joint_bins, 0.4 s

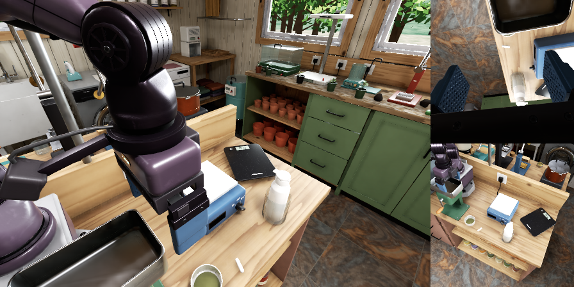R joints 50 0 -2 113 0 67 -52, 196 -247 342, 0 0 -100, 0 100 0, 94. Camera 129 -414 546, 56 62 -55, 74 -67 0

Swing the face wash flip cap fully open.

125 132 130 127 137 117 130 206
